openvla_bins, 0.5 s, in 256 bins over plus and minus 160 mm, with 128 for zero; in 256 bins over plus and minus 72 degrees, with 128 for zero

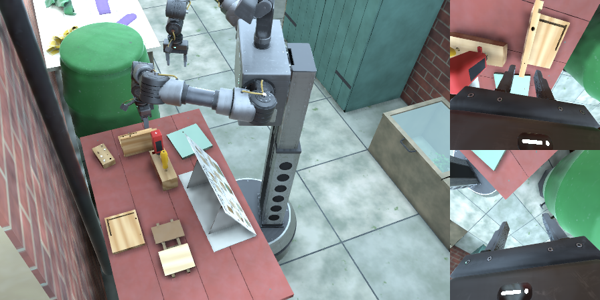R -231 -418 2069, -4 66 75, -100 -8 2, 70. L -359 -126 1934, -4 66 75, -37 -71 60, 40. Base. Camera 1576, 4 -66 -75

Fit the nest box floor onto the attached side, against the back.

128 128 128 128 128 128 162 128 128 128 128 128 128 92 128 128 133
